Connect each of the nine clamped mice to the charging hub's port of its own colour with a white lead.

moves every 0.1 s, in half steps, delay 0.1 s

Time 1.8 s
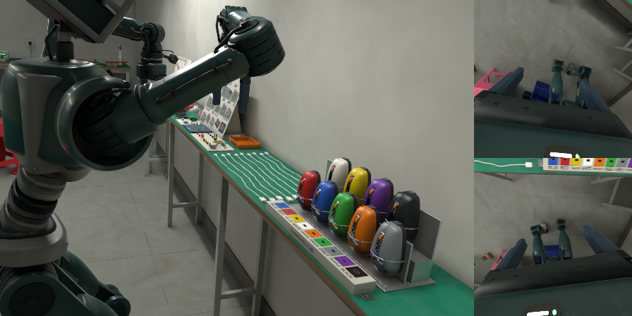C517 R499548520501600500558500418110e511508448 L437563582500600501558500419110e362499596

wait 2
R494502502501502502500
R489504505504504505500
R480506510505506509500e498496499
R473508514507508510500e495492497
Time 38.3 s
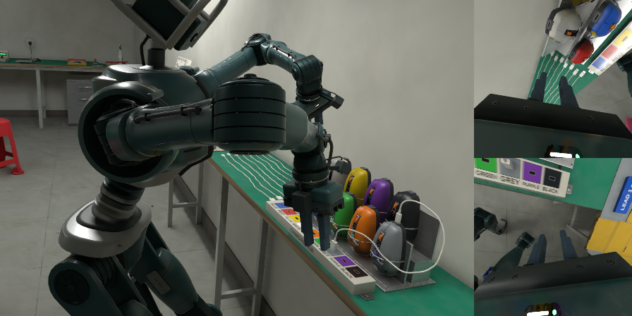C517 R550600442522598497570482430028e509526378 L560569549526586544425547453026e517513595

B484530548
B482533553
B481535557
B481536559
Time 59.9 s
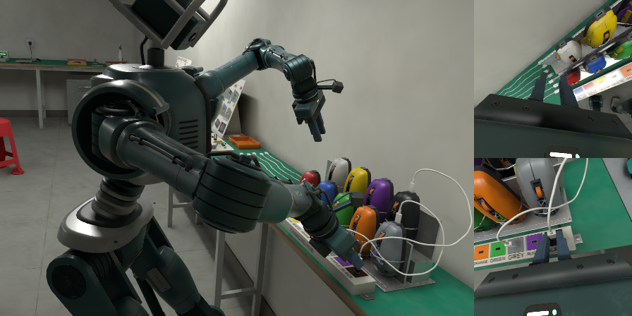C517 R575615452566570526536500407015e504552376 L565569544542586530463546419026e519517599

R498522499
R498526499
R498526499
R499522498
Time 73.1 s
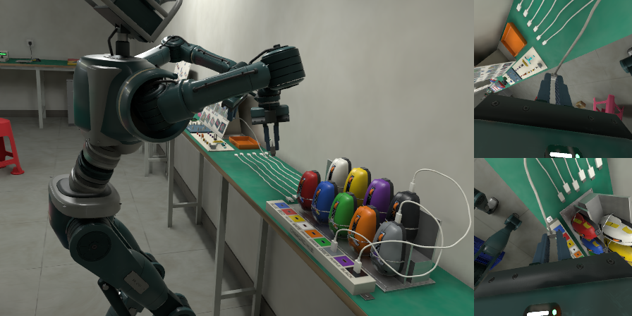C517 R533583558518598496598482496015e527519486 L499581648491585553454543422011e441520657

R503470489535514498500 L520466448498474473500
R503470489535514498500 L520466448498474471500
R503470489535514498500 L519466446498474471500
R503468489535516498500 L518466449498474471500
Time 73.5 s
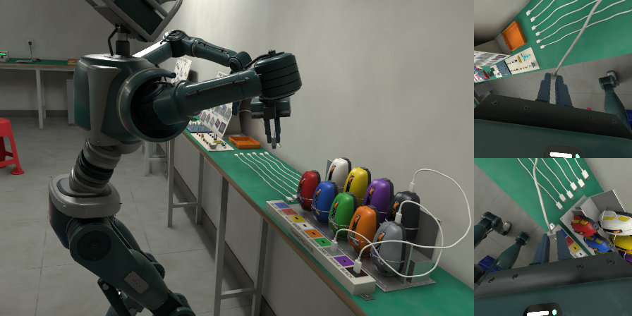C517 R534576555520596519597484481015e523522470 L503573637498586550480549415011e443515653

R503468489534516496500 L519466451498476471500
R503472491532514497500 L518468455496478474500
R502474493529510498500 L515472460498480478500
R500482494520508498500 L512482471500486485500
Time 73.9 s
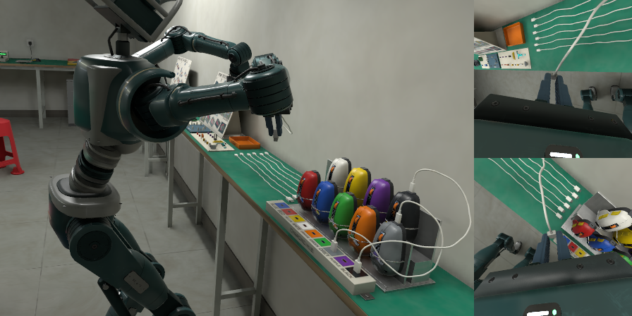C517 R534570553525588540594488467015e518529457 L507566626507587549505549413011e446512648

R501488496512506498500 L507488481499492490500e504488484
R501494498 L503494491
L499498498499498498500
hold
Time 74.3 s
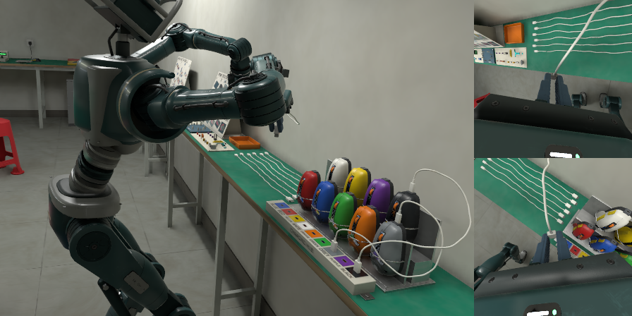C517 R534567552528583548592491462015e515532452 L509563622511586549516548413011e447510645

hold
hold
hold
hold
B501498497
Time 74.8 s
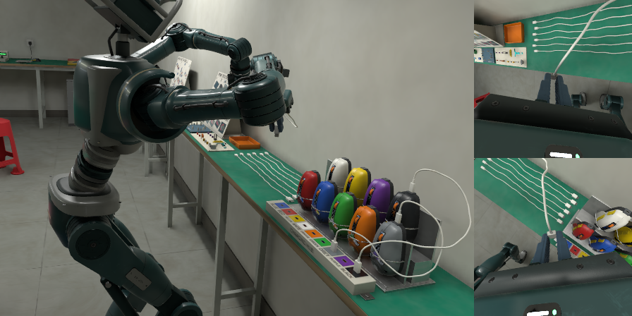C517 R535567552528584547592491462015e515532452 L509563622510586549516548414011e447510645

B502495489
B504489477
B507483464
B509477453
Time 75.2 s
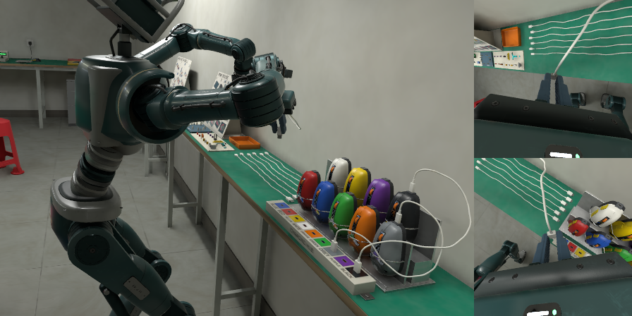C517 R537567545530584546590491458015e514532448 L514563616513586549512547413011e452510643

B510472443
B511467435
B512465429
R500500500 B513463424
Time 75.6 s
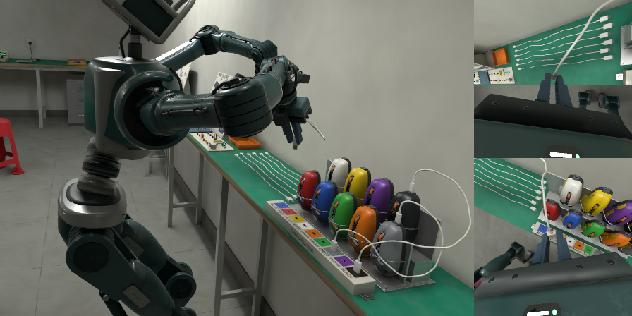C517 R545567516537584541582491443015e506532426 L535563590520586546497548412011e476510628

B514462422
B513462422
L500500500 B513462423
B512464427
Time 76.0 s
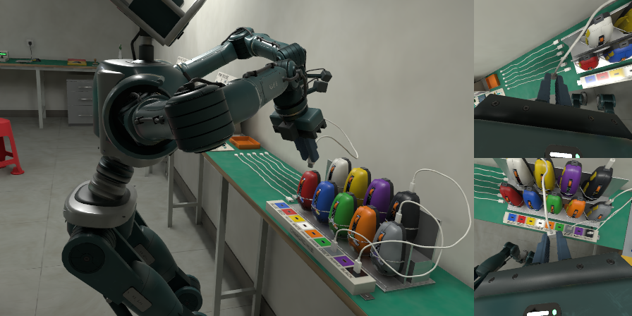C517 R549567477545584531567491426015e491532398 L555563551530586540478548415011e505510602

B512468434
R499498502500500500500 B510471441
B509476450
R500500500 B507481460
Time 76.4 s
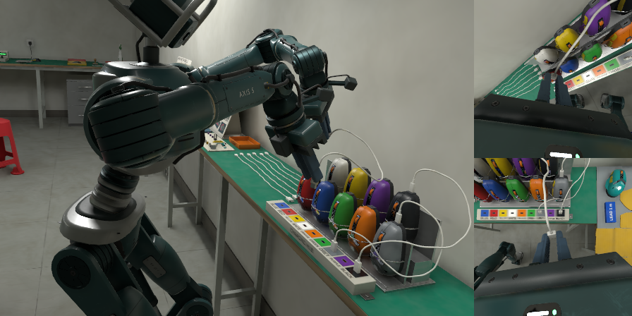C517 R544567444550584523552492415015e472532376 L564563516537586534462548421011e526510573

B505487472
B503492485
hold
hold
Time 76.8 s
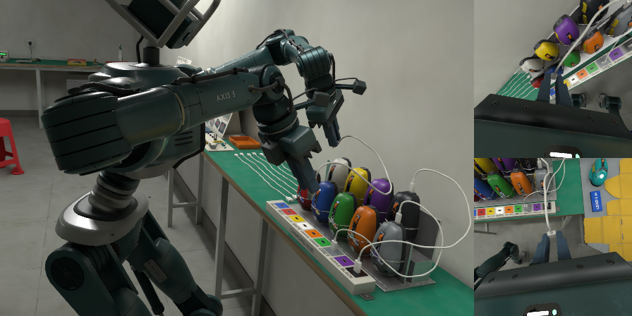C517 R541567432552583519546492412015e462532368 L566563502540586532457548423011e533510559

hold
hold
hold
hold
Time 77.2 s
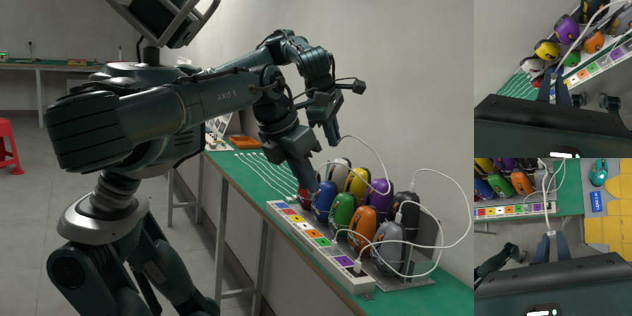C517 R541567432552584519546492412015e462532368 L566563503540586531457548423011e533510560

hold
R503502497 L503502497498498499500
R507506494502500499500 L506506492494494495500
R512510490503502497500 L510510485491488490500
R515514487 L515514479488484487500
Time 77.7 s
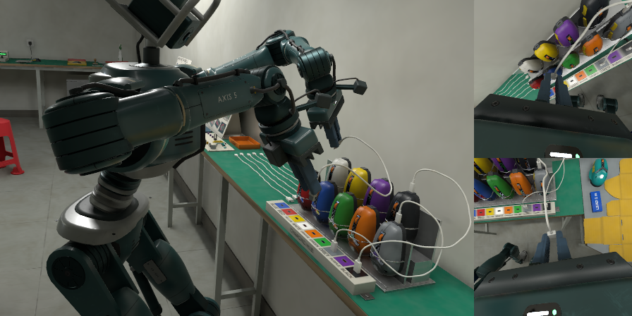C517 R542567431552583520546492412015e462532368 L567564502541586530460546421011e534510559

R520518482503502497500 L519516473485480484500
R525520480505502494500 L522520468482476480500
R527520477507504494500 L522520468481476479500
R525520478505504494500 L521522467479476479500
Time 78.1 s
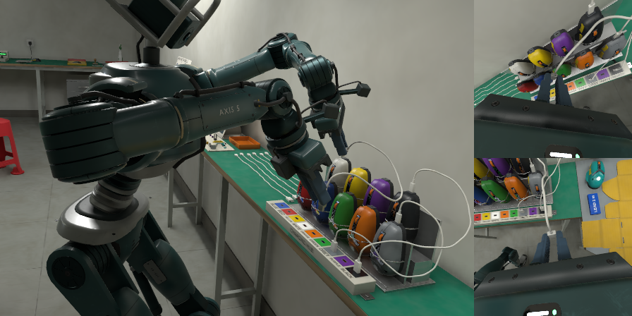C517 R547571428555581521544493411015e461535367 L571568496547584528479541411011e535512555

R525520478505504494500 L522520468480476481500
R525520478505504494500 L522520468480474481500
R525520478505504496500 L522520468481474479500
R525520478505502496500 L522520468481476479500
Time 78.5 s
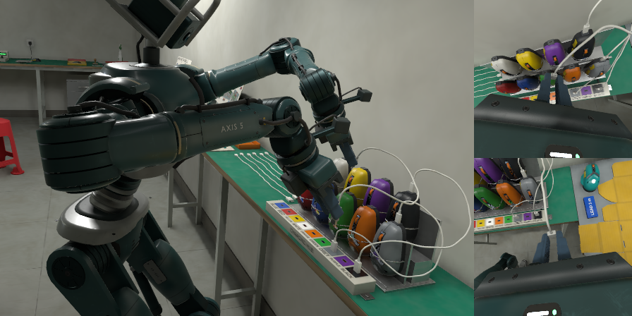C517 R552575423558578522542495409015e460538367 L575572489554580525501529404011e536515550

R525520480505502494500 L524520468479476479500
R527520477505504494500 L524520470480476481500e501514468
R525520478505504494500 L526526476482476480500e500514471
R525520478505504494500 L526532484482478480500
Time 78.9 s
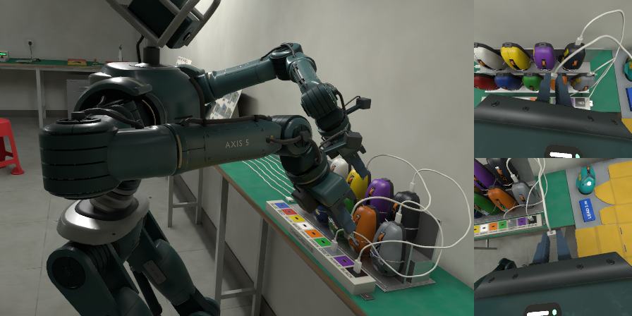C517 R557579418561576524540497408015e460540366 L580576483561575525522514403011e537518543

R525520478505504494500 L527540492485480484500
R525520480505502494500 L527542498488486487500
R523518481505502496500 L520540503491490492500
R520516484505502496500 L513532502
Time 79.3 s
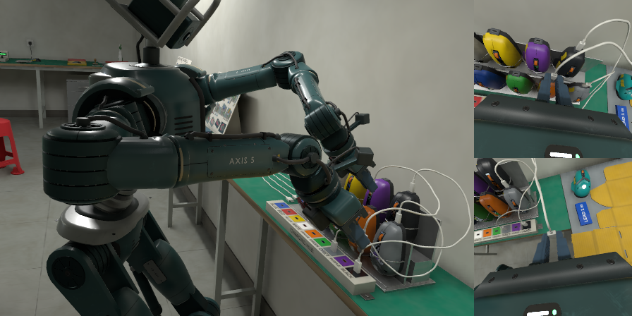C517 R563584414564572525538499407015e460541366 L586585482566571526535502406011e538523539

R513510488503502497500 L507520502498498499500
R508506491 L502514501
hold
hold
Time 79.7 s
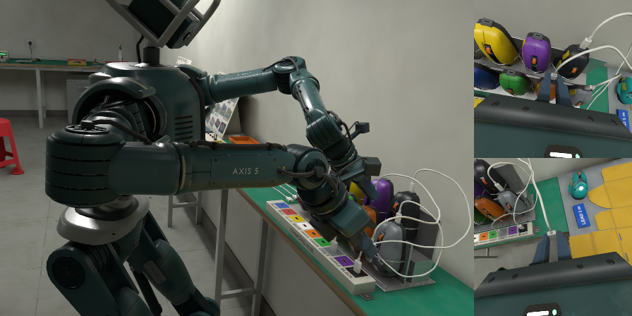C517 R565586412566571526537500407015e461542366 L587589482566571526537499407011e539527539

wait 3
L500500500
L500502500502500499500
L498506501
L498510499
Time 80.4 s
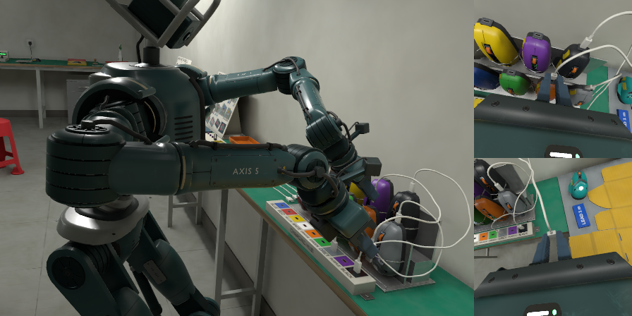C517 R565586412566571526537500407015e461542366 L587589482566570526537500407011e539527538

L498512499
L500514500
L500518500
L500518500
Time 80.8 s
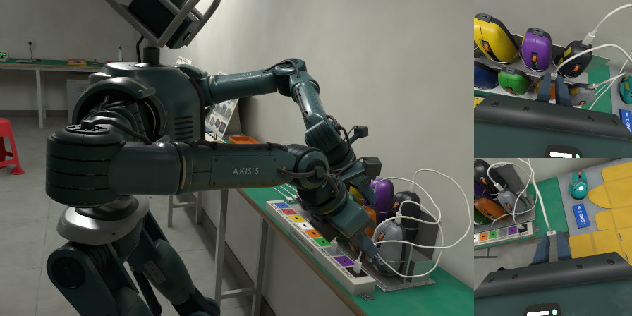C517 R565586412566571526537500407015e461542366 L587591482566570526537500407011e539528538

L500522500501500502500
L498526501
L498526501e501506496
hold
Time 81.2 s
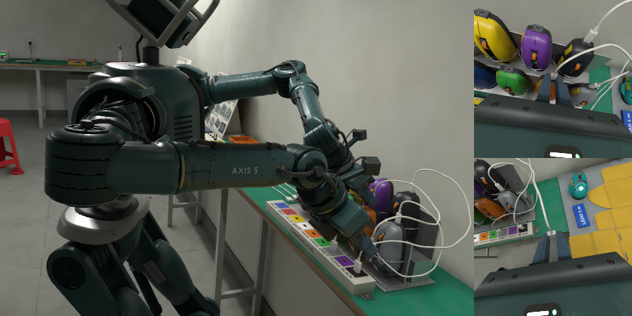C517 R565585412566571526537500407015e461542366 L586593482567569527537500407011e539530537

L500514500
L500508500
L500502500
L500496500
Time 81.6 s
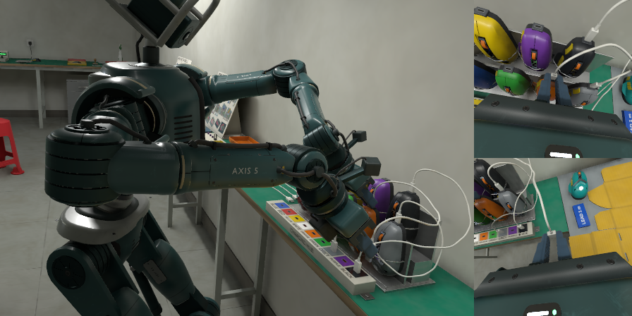C517 R565586412566571526537500407015e461542366 L586593482567569527537500407011e539529537

hold
L500496500
hold
R500500500
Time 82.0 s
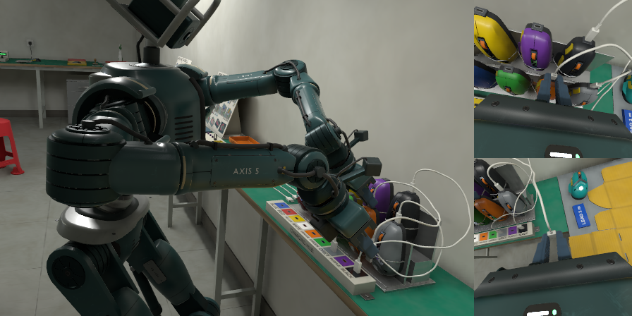C517 R565586412566571526537500407015e461542366 L587593482565571526537501407011e539529537

L500500500500500500500
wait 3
L500500500500500500515
hold
hold
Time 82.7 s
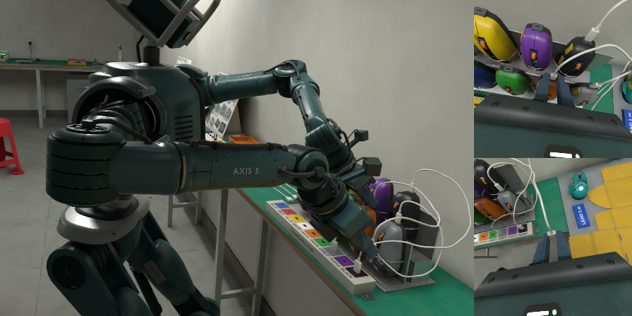C517 R565586412566571526537500407015e461542366 L587593482565571526537501407020e539529538

hold
hold
L496496499
L491488498
R499500504 L484480494
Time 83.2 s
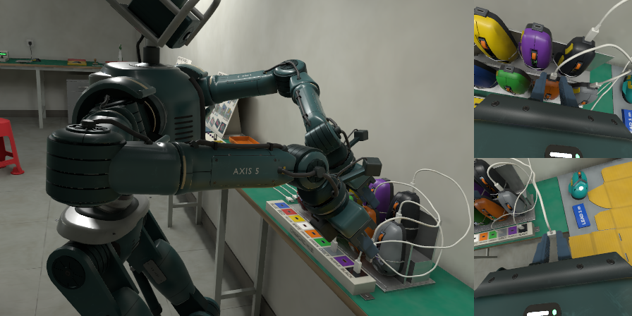C517 R565586412566571526537500407015e461542366 L586593482565571526537501407026e539529538

R498502509 L477474492
R494504523 L470470496502502499500
R491508540 L468468505502504501500
R486512565 L469470524506508507500
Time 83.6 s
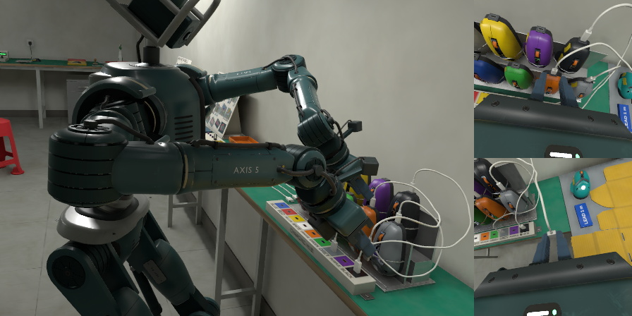C517 R564586415566571526537500407015e462542367 L581587481566571526536501407026e538526538

R484516586 L470474540509510510500
R479518598 L475480562512514513500e499470559
R477522605 L478484573515518514500e497470574
R477522605 L480486581515518516500e495474581
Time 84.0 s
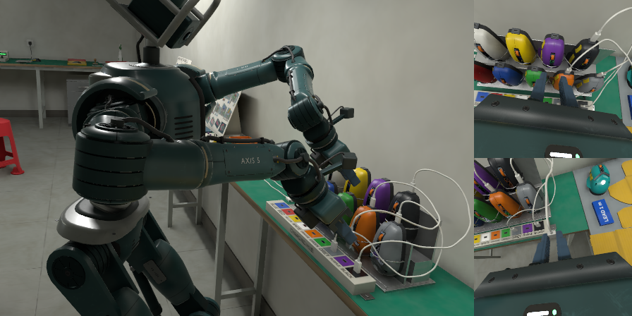C517 R561590433565571526537500407015e469541368 L575582490563574525527510404026e538520546

R478520607 L481486583515518516500
R478520607e584498538 L481484583515518516500
R477520605e590502548 L478486582515518516500
R477520605e592510556 L478486582515520516500
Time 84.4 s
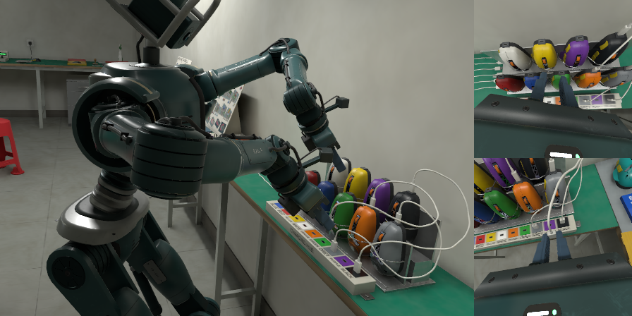C517 R556594455565571526537500407015e484541374 L571578507558578525512522403026e536515564

R478520607501500498500e593518568 L479486583516520518500
R481522606e592520579 L481484583516518518500
R484522601e586518587 L481484583515518516500
R498526590500500500500 L480486581515520516500
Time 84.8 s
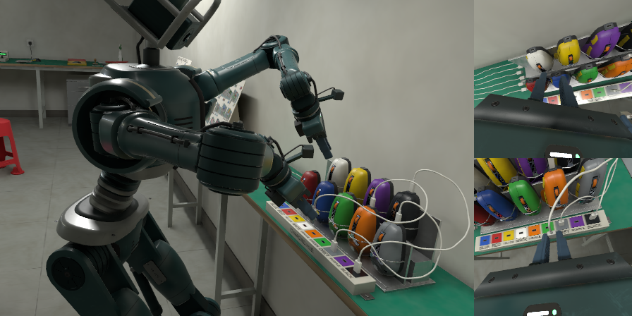C517 R551599477566570526537500407015e503544388 L567575524552582525494533406026e531514581

R513532580 L478486582515520516500
R525538562 L478486582515518516500
R532538543 L480484581515518514500
R526536526 L482486574515518514500
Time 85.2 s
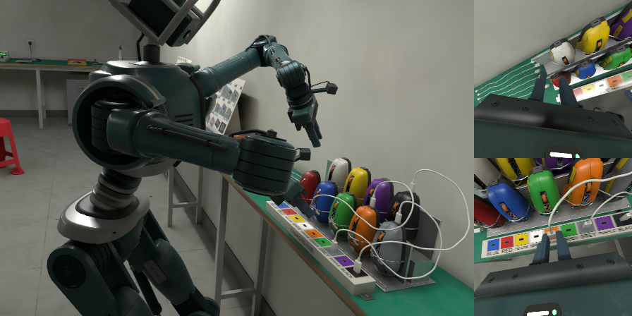C517 R554606492566571526537500407015e516549404 L562572541546585527477541412026e523514597

R519532513 L486486565514516512500
R510522505e505508509 L488490550511512509500
R504516501 L491494532506506507500e475506522
L496498516503502503500
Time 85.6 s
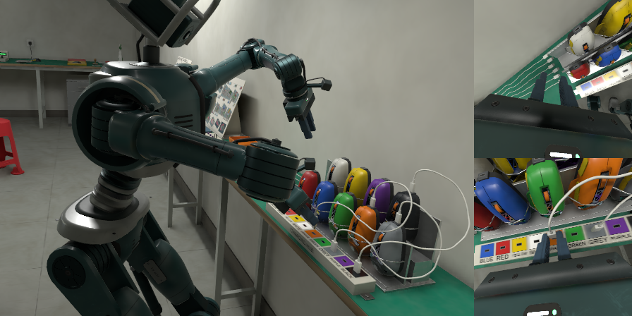C517 R558612495566571526537500407015e518554408 L559570554542586530465546418026e515518609

hold
R500500500 L500500500
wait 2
R500502500500502500500
R501504502
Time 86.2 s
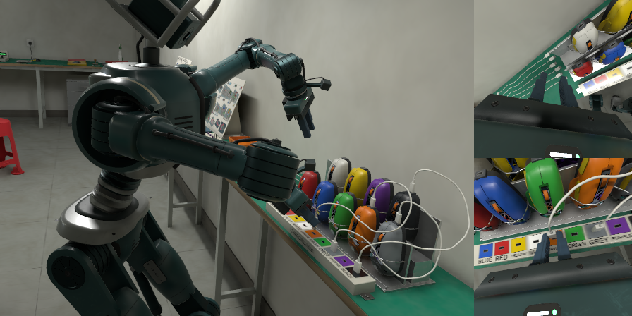C517 R558612495566571526537500407015e518554409 L559569555542586530464546419026e513518610

R502506501
R502510501499502498500
R502514501
R501516502
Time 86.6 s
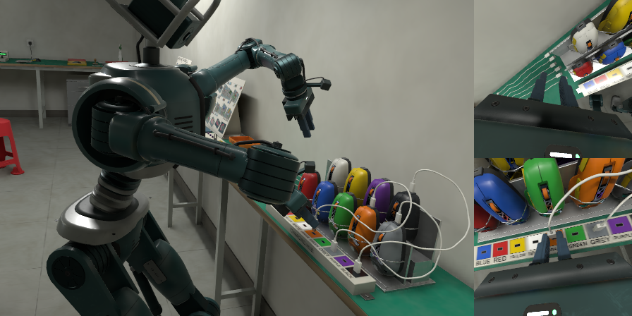C517 R558614495567570525536500407015e518555409 L559569555542586530464546419026e513518610

R500516500
R498516499
R498522499
R498526501501500502500
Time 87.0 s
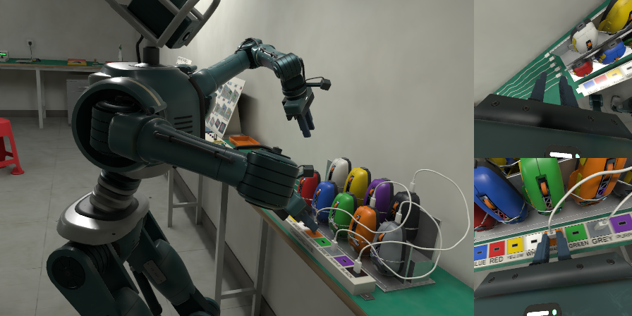C517 R558616495567569525535499406015e518557410 L559569555542586530464546419026e513518610

R498526501
R498526501
R498514501
R500510500
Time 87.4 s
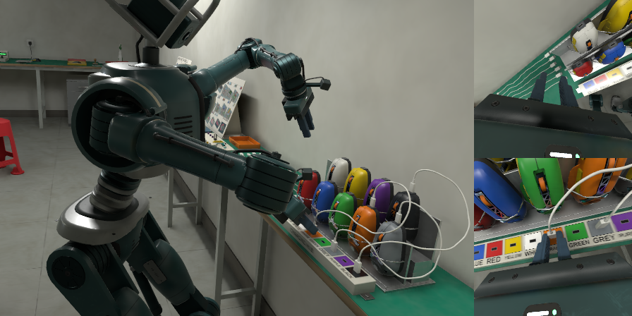C517 R558617495568568525535500406015e518559410 L559569555542586530464546419026e513518610

R500504500 L502500501
R501498502
R501496502
hold
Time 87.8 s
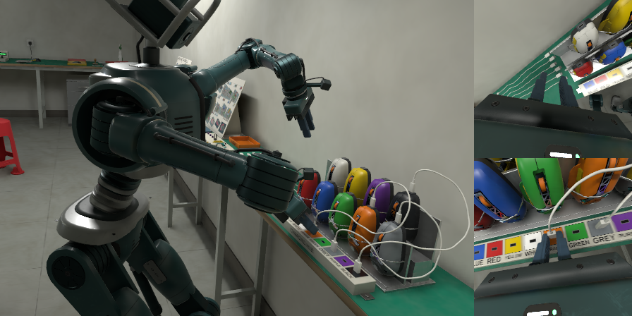C517 R559617495567570525535500406015e518559410 L559569555542586530464546419026e513518610

hold
R501496502500500500513
hold
hold
R499502498
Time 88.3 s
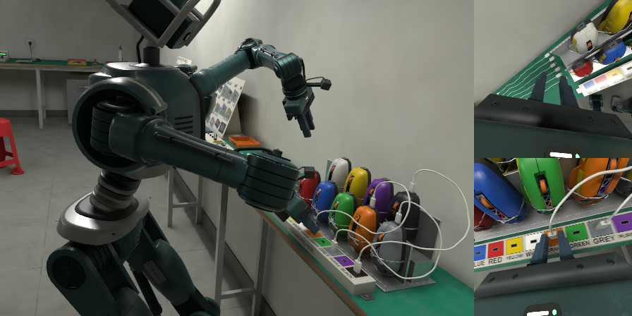C517 R559617496567570525535500406024e518558410 L559569555542586530464546419026e513518610

R497500497 L500500500501502502500
R493494496e499492498 L500500500502504501500
R486484494e498486494 L500500500503504503500
R476474488e495480483 L498502501506508507500
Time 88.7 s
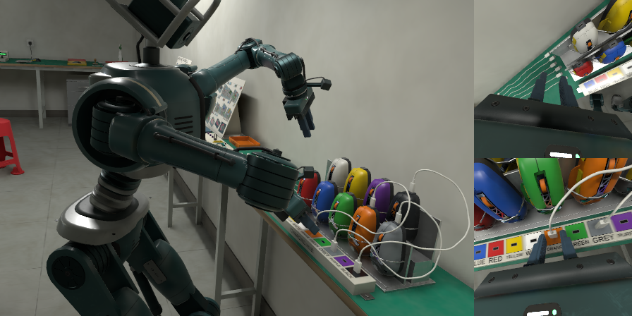C517 R558616495567570525535500406028e518557410 L559569555541586530463546420026e513518610

R469466480499498502500e491470476 L498502501509512510500
R466460469493496506500 L498500501512514511500
R468456455486492510500 L498500501512514511500
R475458443482490516500 L499500502512516513500
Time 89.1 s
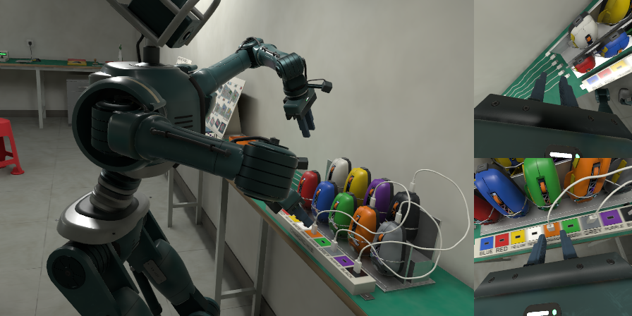C517 R552610491565572525536499407028e516551405 L559569555538587532454548426026e514517609

R480460433479488521500 L499500502512516513500
R482460426476486526500 L498500501512516513500
R484460424474484526500 L498500501512516511500
R485460423474484526500e457442467 L499500502512516513500
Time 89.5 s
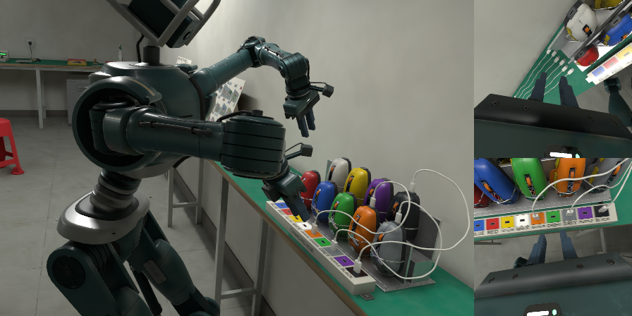C517 R547601478553583518545491411028e509539395 L558569555534587536441549436026e515516607

R485460423474484526500e458450473 L499500502512514513500
R485458421474484524500e459458475 L500500500512514513500
R484458424474484524500 L500500500512516511500
R486464433478488523500 L499500502511514509500
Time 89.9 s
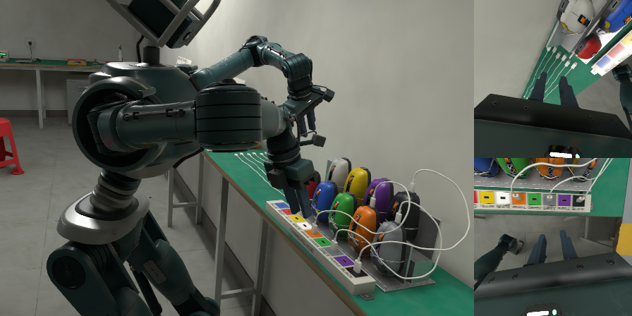C517 R544593462536593507557484419028e500529388 L558569556530587540430548447026e517515605

R488470447481490520500 L499500502509510508500
R492478461488492514500 L500500500506508507500
R496486474492496507500 L500500500
R498496488495498504500 L500500500501502502500
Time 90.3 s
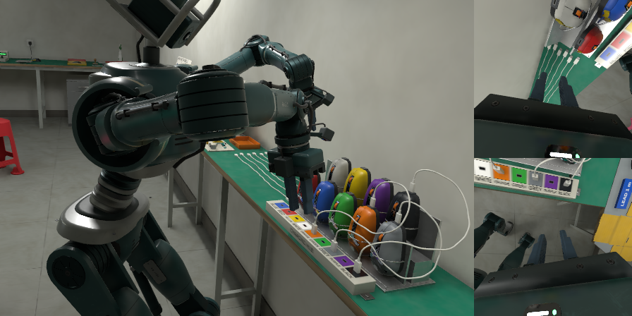C517 R542586450523597497565482426028e496525385 L558569556528586543423547456026e518515603

hold
R501500502
hold
B500501502
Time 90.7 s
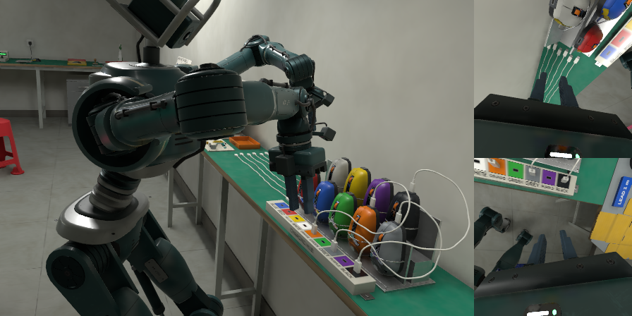C517 R541586449522598495566482427028e495525385 L558569556528586543422546457026e518515603

B499504508
B498509518
B496515529
B494521539
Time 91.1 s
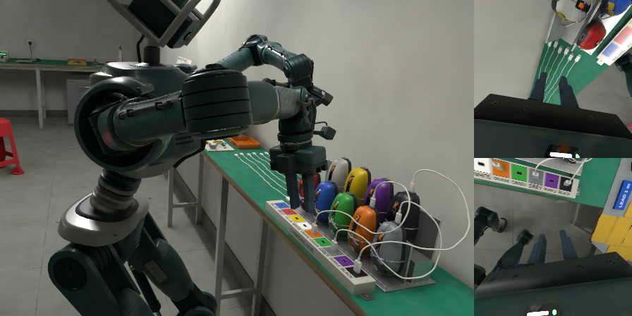C517 R543586453522598496568482429028e498525388 L557569560527586543423546455026e515515606

B493526548
B491530557
L499500502 B490532562
B489535568
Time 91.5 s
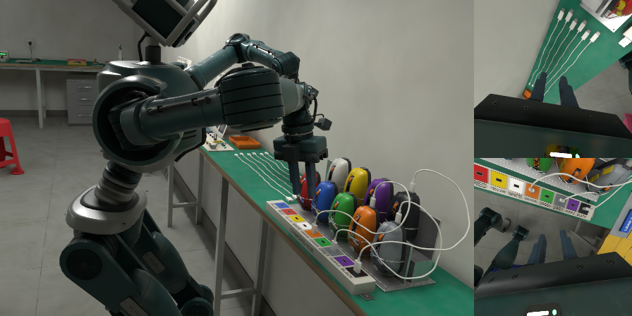C517 R547586477522598499577482438028e511525407 L546569585521586546430546445026e499515625

B489537571
R500500500 B489537573
B489536571
B489535569
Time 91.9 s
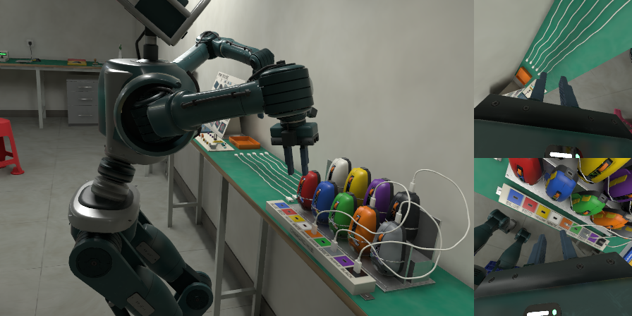C517 R547586513522598503587482455028e526525438 L524570619511586549443546432026e470515649

B489534565
B490531560
B492528554
B494524546
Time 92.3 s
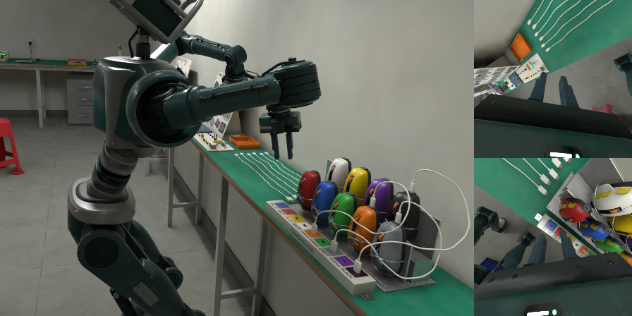C517 R540585547521598507594482472028e534525469 L498569647501586551457546423026e439515666

B495518535
B496512524
B498507514
hold
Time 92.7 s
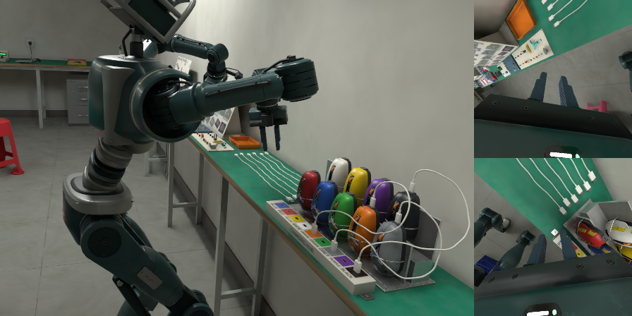C517 R533585565520598509597481483028e536525487 L480570660496586550465546418026e420515673

hold
hold
hold
hold
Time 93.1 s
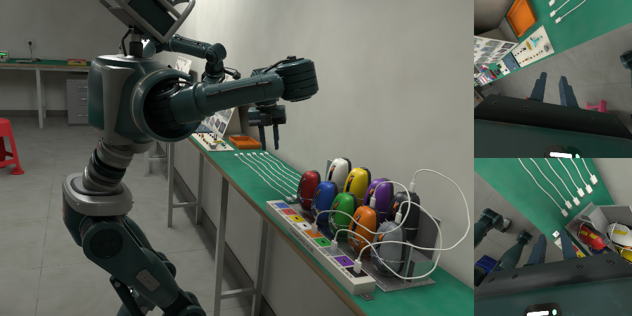C517 R533586566520597510597482484028e536525488 L479569660495586551466546418026e418515673

R502504501496498501495 L505508503501502504495
R505510503492496500500 L510516505500506506500
R510518505484492501500 L520528511500512513500
R512524507476490503500 L527540515501516518500
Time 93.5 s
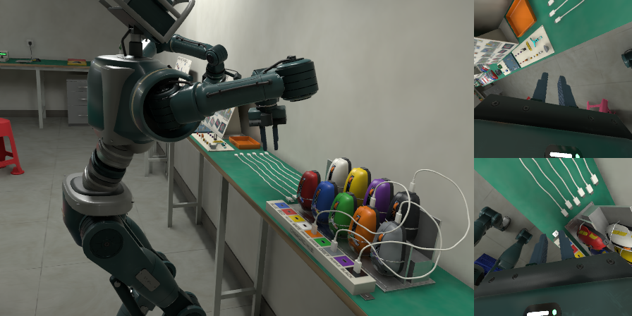C517 R533586567520598508597482485023e536525490 L480570661494586551464546419021e420515673

R517530509470488503500 L535550519502520522500
R520534511468484503500 L540558522504524526500
R520536511465484502500 L540560523504526526500
R522536510463484503500 L542562523504526526500e558518485
